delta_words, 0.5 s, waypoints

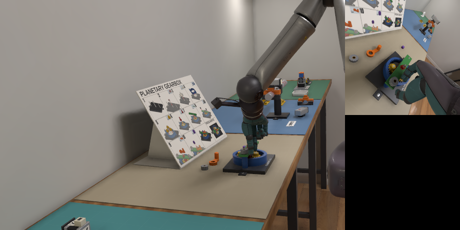R 218 394 1317, 2 100 -1, 22 0 98, 30, tips 15 25 124, 15 73 125, 5 68 126, -10 40 66, -22 39 59. Camera 467, -2 20 98, 100 8 0

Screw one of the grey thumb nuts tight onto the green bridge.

R left 25 up 1 away 2 ccw 73 tipleft 2 close 2t499500500i509495500m501501500r500500500l500500500
